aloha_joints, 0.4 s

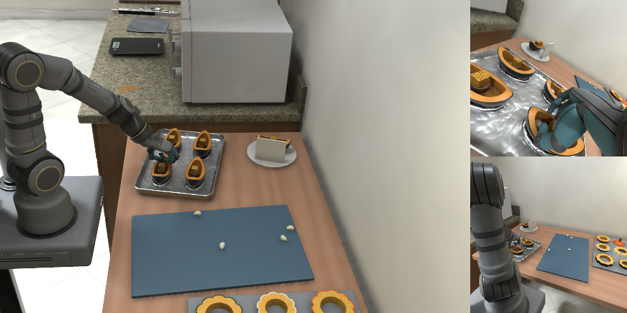R joints -44 -5 -1 141 -60 29 114, 354 190 902, 3 20 -98, 96 -28 -2, 12, tips 14 21 90, 15 55 92, 6 37 60. Torso joints 502. Base. Camera 412 -975 1746, 10 81 -58, 99 -9 5
[-0.771, -0.093, -0.020, 2.468, -1.052, 0.509, 1.988, 0.15, 0.014, 0.021, 0.090, 0.015, 0.055, 0.092, 0.006, 0.037, 0.060, 0.502, 0.000, 0.000, 0.000]

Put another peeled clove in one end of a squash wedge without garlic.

[-0.714, -0.109, -0.196, 2.374, -0.820, 0.419, 1.410, 0.18, 0.014, 0.021, 0.090, 0.014, 0.059, 0.092, 0.006, 0.037, 0.062, 0.502, 0.000, 0.000, 0.000]
